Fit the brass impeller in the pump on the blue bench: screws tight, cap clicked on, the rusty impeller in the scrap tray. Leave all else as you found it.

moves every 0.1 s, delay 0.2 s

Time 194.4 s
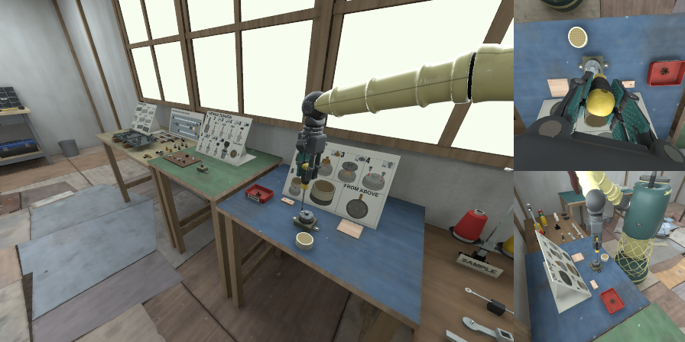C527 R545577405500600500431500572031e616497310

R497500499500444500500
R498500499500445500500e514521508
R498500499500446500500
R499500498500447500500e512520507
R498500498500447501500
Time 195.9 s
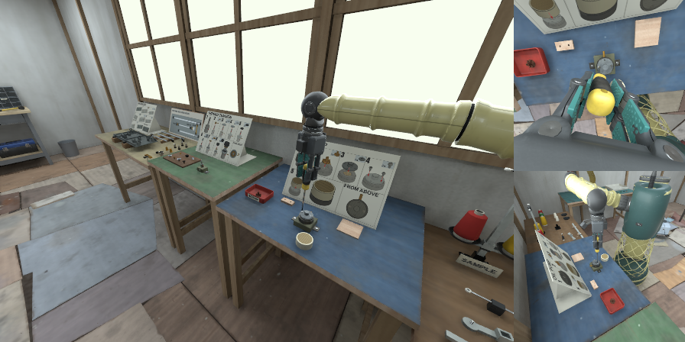C527 R544577403500600500555500416031e632524320

R500500499500491500500
hold
hold
R499500500500500500500
R500501500
R500501500
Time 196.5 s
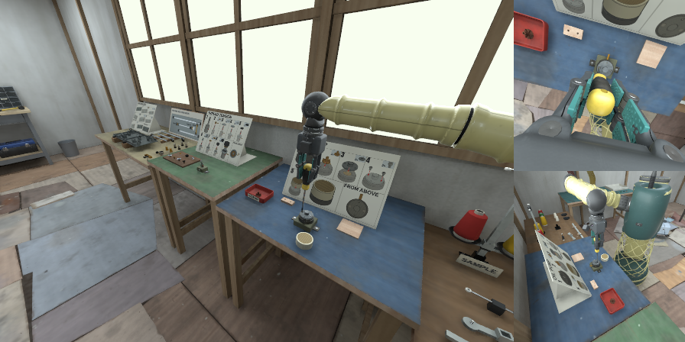C527 R544577403500600500577500436031e633527321

R500502500
R499504500
R499505500500503500500
R499504500500522500500
R498503500500541500500e498492497
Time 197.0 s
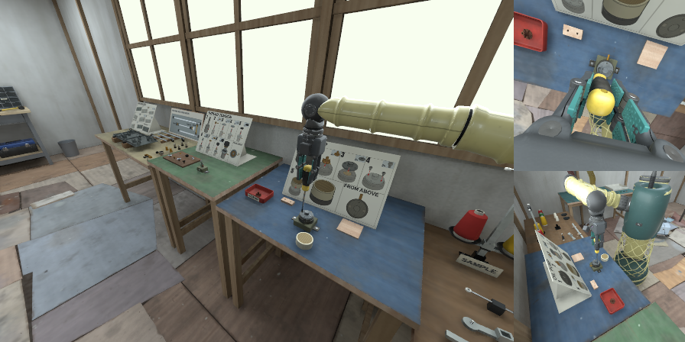C527 R544579403500600500576500435031e633527321

R498503500500550500500
R498503501499552500500e495488497
R499503501499553500500
R499503501499552500500e495487496
R500503501499553500500
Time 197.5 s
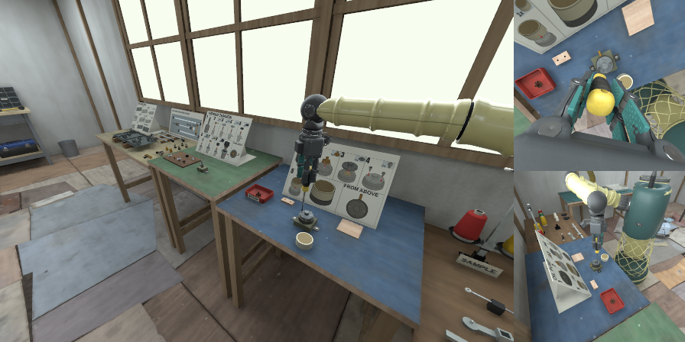C527 R544579404500600501498501400031e630520319

R500503501499554500500e492486496
R500503502499555500500
R500503502499555500500e491485496
R500503502499555500500
R500503501499554500500e489483495
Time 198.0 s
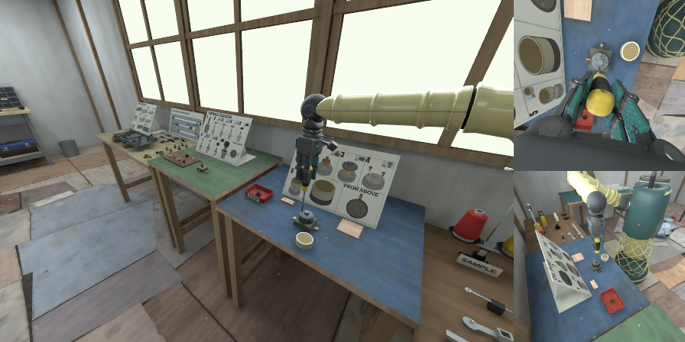C527 R544579404500600501420500441031e627513317

R500503500500555500500e490483494
R501503500500555500500
R501503501499555500500e487481493
R501503501499555500500
R501503500500555500500e484480492
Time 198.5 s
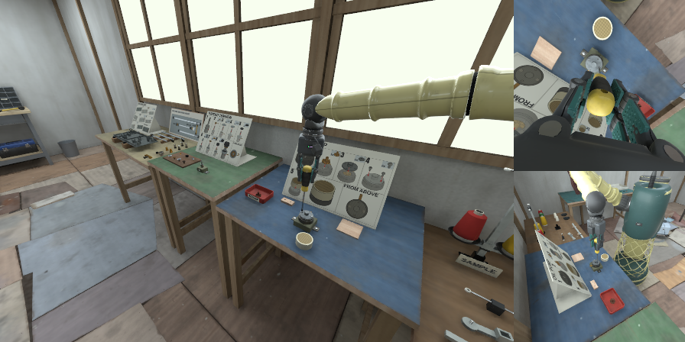C527 R545579405500600501408499538031e621503313

R501503499500555499500
R502503499500557499500e480478491
R501503499500558499500
R501503498500557499500e474476490
R501503497500557499500
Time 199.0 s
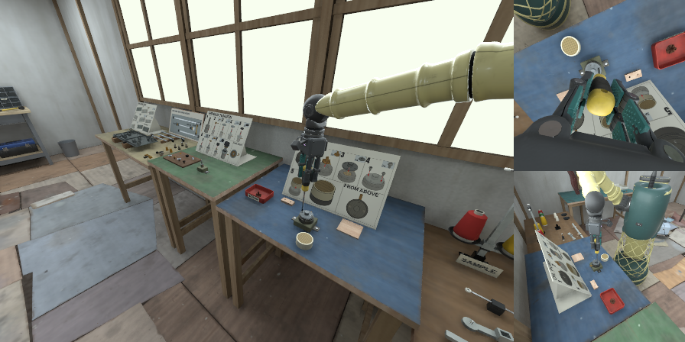C527 R546579405499600500487500599031e613492308

R501503498499555499500e469477490
R500499499499536499500
R499496500499512499500e481488496
R500494501499486499500e491495499
R499494501500467499500e507506504
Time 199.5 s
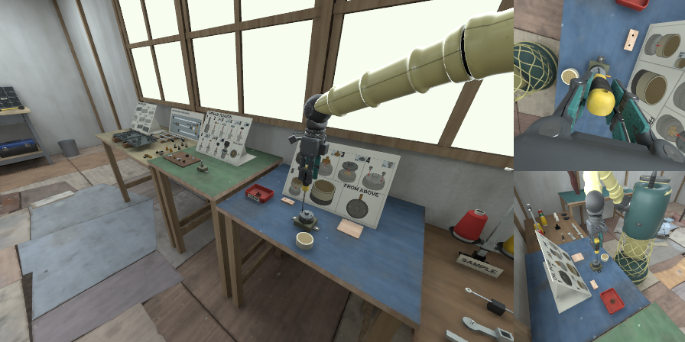C527 R546579404499600501566500575031e599481303

R499498501500457499500e521515507
R499500502500449500500
R498500502500444501500e529524511
R497500501500443501500
R498500501500443500500e525524511
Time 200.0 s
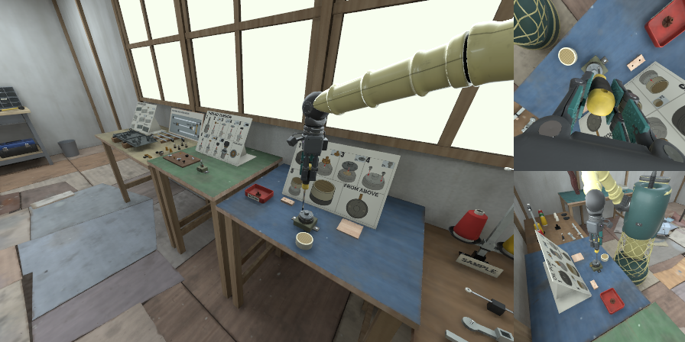C527 R545577405500600500488500599031e607487306

R498500500500444500500
R498500500500445500500e520523509
R497500499500444500500
R498500499500444500500e516523509
R498500499500445500500
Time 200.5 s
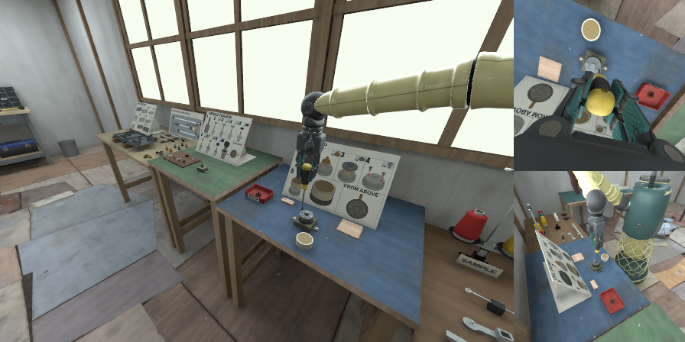C527 R544577405500600500407500537031e618500312

R498500499500446501500e513520508
R498499498500446501500
R499500498500446500500e511519507
R499500498500447500500
R499500498500447500500e509519507
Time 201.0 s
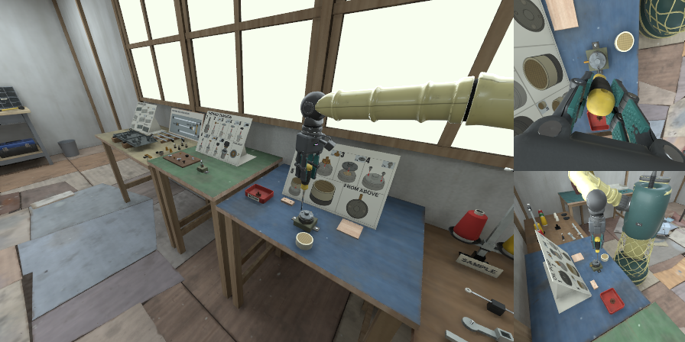C527 R543577404500600500421500439031e625511316

R499500498500447500500
R500500498500446500500e508517505
R501499498500447500500
R501500499500448500500e507516505
R501499499500449500500
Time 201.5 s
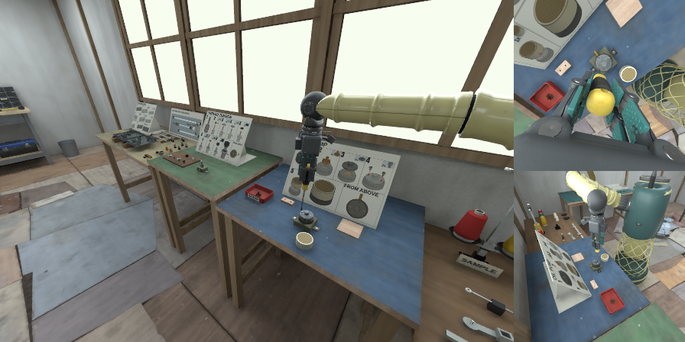C527 R544577403500600500500500400031e629518318

R501501499500454500500e506514504
R501501500500461500500
R500501500500475500500
R499499500500490500500
hold
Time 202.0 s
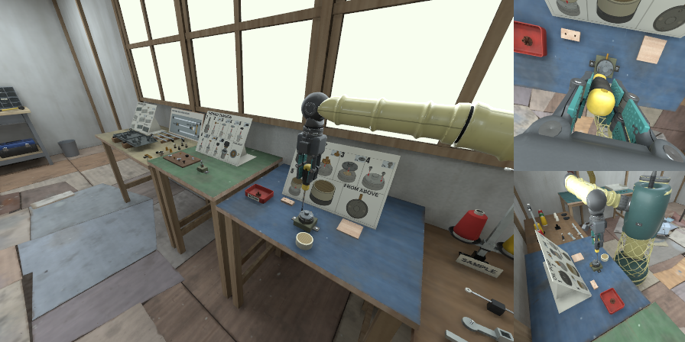C527 R544578403500600500575500433031e632525320

hold
R500500501
R501501501
R500502501
R500502500
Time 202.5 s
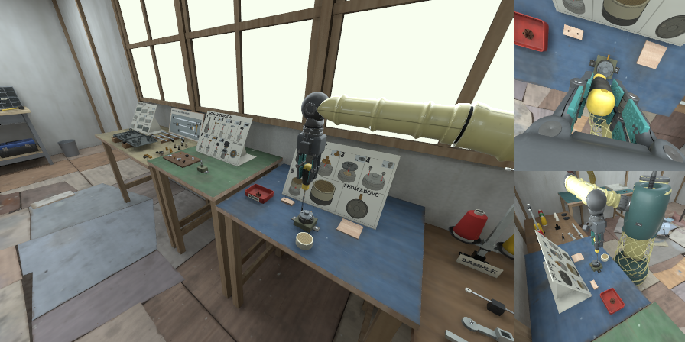C527 R545578403500600500577500436031e632526320

R500504500
R500506500500503500500
R499505500500521500500e500500500
R498504500500541500500e498494498
R499504500500549500500e497489496
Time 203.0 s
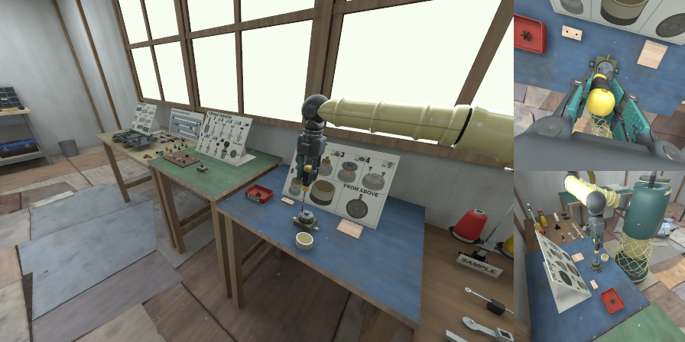C527 R545579404500600500568500427031e632526321

R499504500500550500500e497488495
R499504500500546500500e496489496
R500504501500541500500e496490496
R500504501500538500500e496491497
R500504501500538500500e495490497
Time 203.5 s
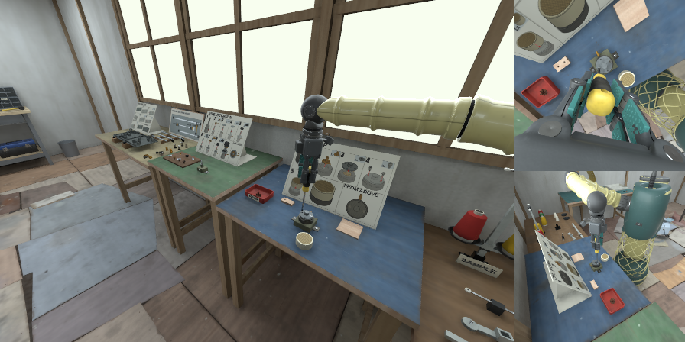C527 R544579404500600501496501400031e630520319

R499504501500538500500e494489497
R499504501500538500500e494489497
R500504501500538500500e494489497
R500504501499538500500e494489497
R500504501499538500500e493488496
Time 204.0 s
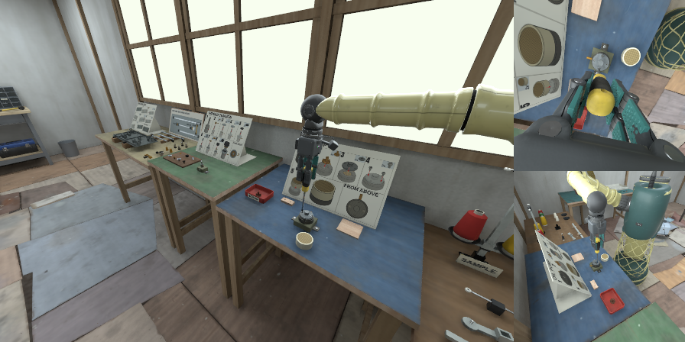C527 R544579404500600501427500432031e627513316

R500504501500538500500e492488496
R500504500500538500500e493488496
R500504500500538500500e492488496
R500504501499538500500e491487496
R500504501499538500500e490487496
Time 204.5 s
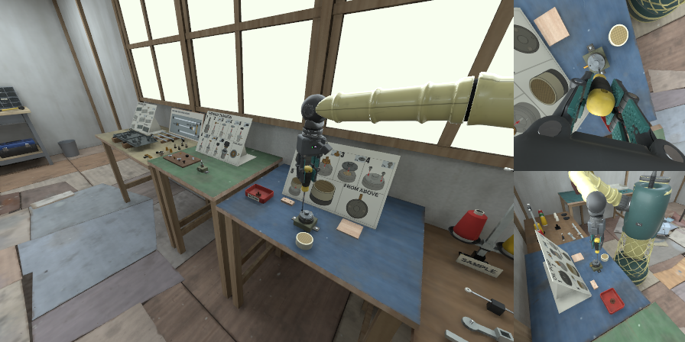C527 R544579404500600501401500489031e624507314

R500504500500538500500e490487496
R500504500500538500500e491487495
R500504500500539500500e489486496
R500504501500539500500e488486495
R500504500500538500500e487486494
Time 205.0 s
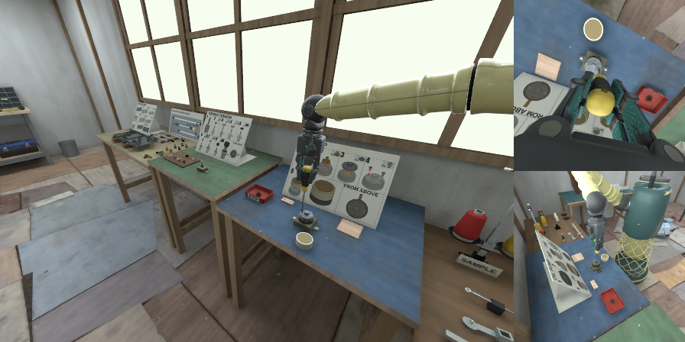C527 R545579405500600500422500563031e617498311

R501504500500537500500e487486494
R501504500500529500500e490489496
R500504500500519500500e493493498
R500504500500515500500e493494498
R500504500500515500500e493494498
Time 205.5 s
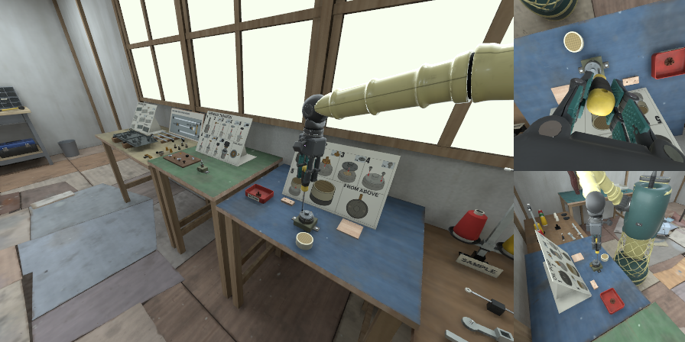C527 R545579405499600500466500594031e612492309

R500504500500514499500e494495499
R500500501500499500500e501500500
hold
R500500500
hold
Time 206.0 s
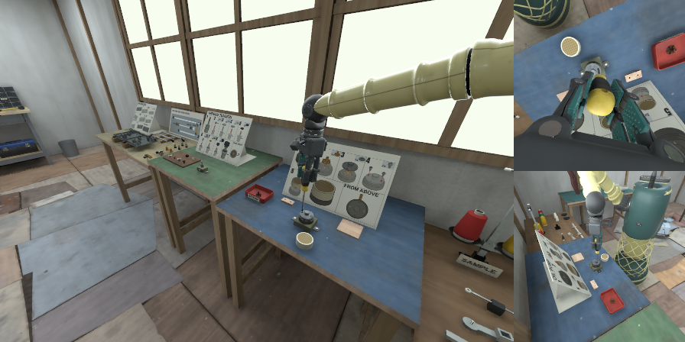C527 R545579405499600499475500597031e611491308

hold
R500498500
R500496500500498500500
R496491498500490500500
R491489496501480500500
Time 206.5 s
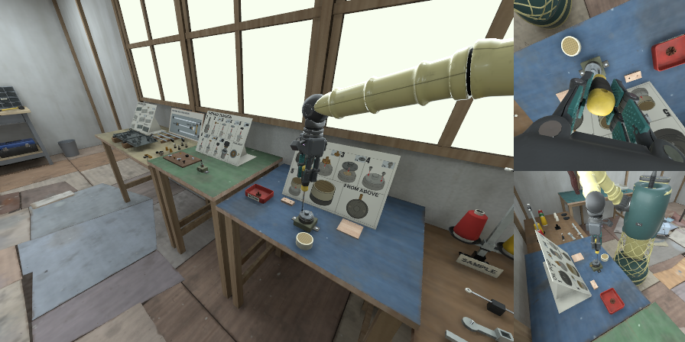C527 R545579405499600500474500597031e611491308

R485491494500468499500e506508504
R480494492500458499500e506513509
R475499493498452500500e503515514
R473502494496451500500e497517520
R473507500492451498500e485520529
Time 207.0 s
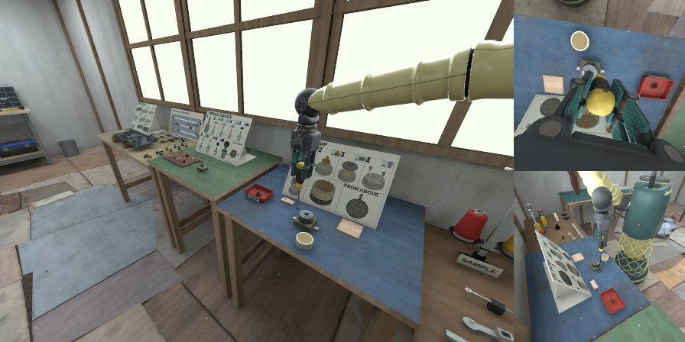C527 R538575402500600500427500568031e612493309

R473511506488452496500e472522536
R472514511486453494500e461523540
R472516512484455493506e454524540
R472518511483459494500e452525537
R472521510483464495500e452526533
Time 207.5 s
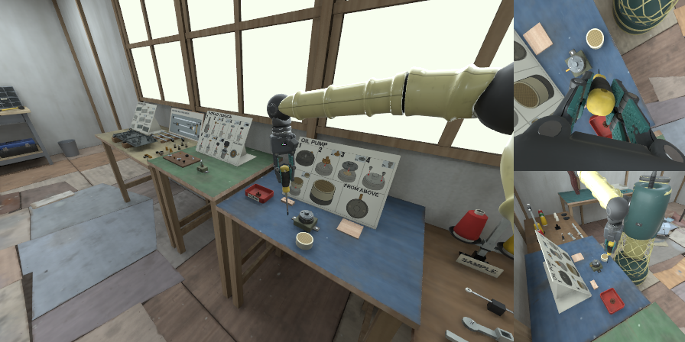C527 R521581404516597482404511474031e597507330

R472523508484470496500e448518525
R473523506485476497500e443506516
R477522504489483498500e451501509
R483522504494488499500e468507508
R486523508500494503500
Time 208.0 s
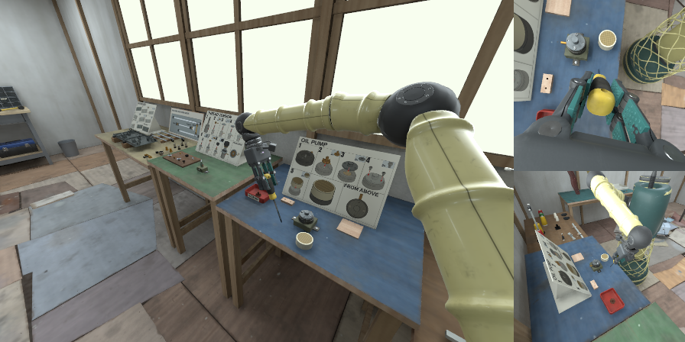C527 R507593409536588468431502428031e569515342

R485524511505498507500
R482526514509500510500
R480528516511500512500
R482531516512500513500e515513505
R484534513512501514500e520514505
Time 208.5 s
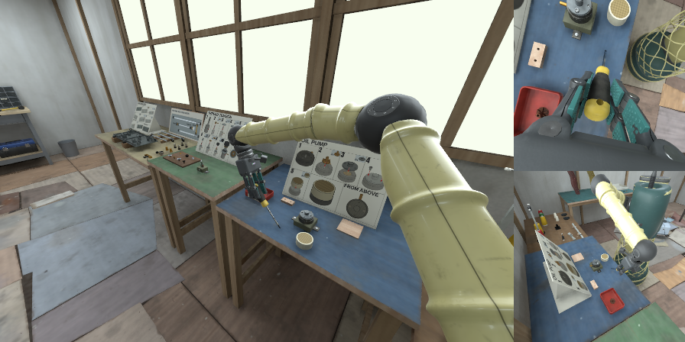C527 R498607415526594478436500423032e566521346

R487534511511501514500e522513504
R490532508510500512500e522513503
R493527505509500510500
R497521503507501508500
R498513501504501506500
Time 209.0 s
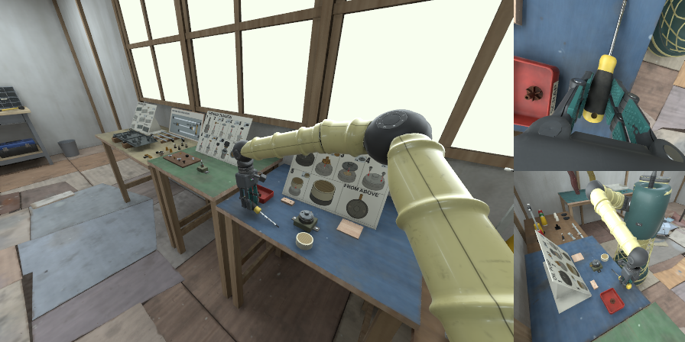C527 R491624421506600496436500423032e574528348

R499507500502500504520
R500503501
hold
hold
hold
